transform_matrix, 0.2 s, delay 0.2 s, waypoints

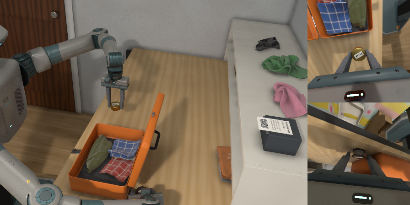R 726 -204 25, -16 77 -61, -98 -21 0, 68. L 540 210 162, 0 0 -100, -99 11 0, 54. Base. Camera 774 -1033 1068, -3 82 -57, 99 8 6
right matrix: 0.129 -0.978 -0.164 0.726 -0.600 -0.208 0.772 -0.204 -0.789 -0.001 -0.614 0.025; gripper: 0.068
left matrix: -0.105 -0.994 0.002 0.540 -0.994 0.105 -0.002 0.210 0.001 -0.002 -1.000 0.162; gripper: 0.054
base: 0.000 0.000 0.000

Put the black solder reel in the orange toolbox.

right matrix: 0.126 -0.978 -0.165 0.725 -0.607 -0.208 0.767 -0.199 -0.785 0.003 -0.620 0.022
left matrix: -0.092 -0.996 -0.004 0.540 -0.996 0.092 0.003 0.210 -0.002 0.005 -1.000 0.162; gripper: 0.048
